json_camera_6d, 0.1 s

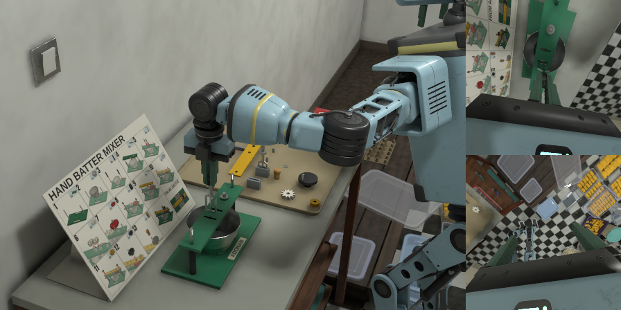R 672 -459 2083, -1 84 54, 77 -34 54, 110. L -54 57 1483, -1 84 54, 93 21 -32, 7. Base. Camera 1067, 1 -85 -53
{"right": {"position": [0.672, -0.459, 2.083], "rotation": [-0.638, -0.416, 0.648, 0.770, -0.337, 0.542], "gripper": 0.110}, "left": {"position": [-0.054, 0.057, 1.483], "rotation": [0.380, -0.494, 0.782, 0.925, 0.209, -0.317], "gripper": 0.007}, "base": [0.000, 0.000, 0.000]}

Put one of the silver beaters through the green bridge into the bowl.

{"right": {"position": [0.672, -0.459, 2.083], "rotation": [-0.638, -0.416, 0.648, 0.770, -0.337, 0.542], "gripper": 0.110}, "left": {"position": [-0.056, 0.064, 1.487], "rotation": [0.380, -0.494, 0.782, 0.925, 0.209, -0.317], "gripper": 0.000}, "base": [0.000, 0.000, 0.000]}
